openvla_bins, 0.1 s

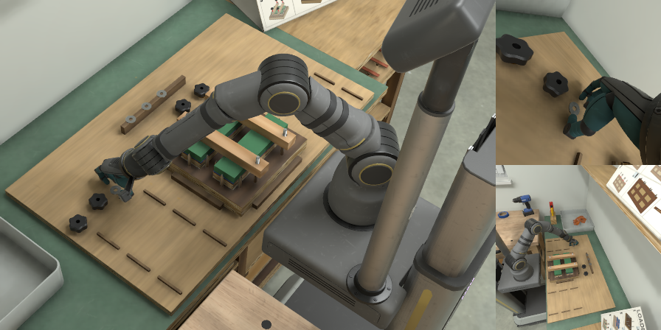R -288 53 1618, -6 63 78, -80 -50 34, 21, tips 13 16 90, 14 63 92, 5 37 63. Base. Camera 1326, 6 -63 -78

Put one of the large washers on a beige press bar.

128 128 128 128 128 128 66 128 128 128 128 128 128 128 128 128 128 128 128
